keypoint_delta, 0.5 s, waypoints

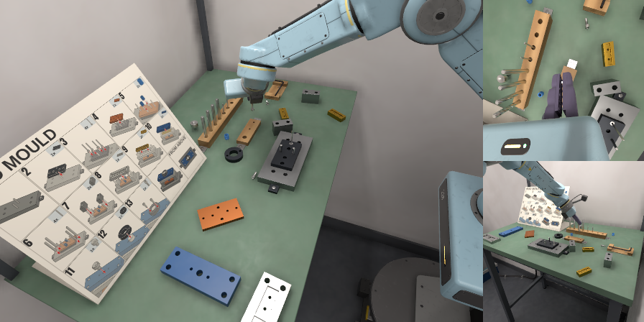R 2 459 704, -7 81 59, 99 1 11, 3. Camera 570, -5 71 70, 100 6 0

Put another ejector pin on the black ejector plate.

R572505392505501501496501500
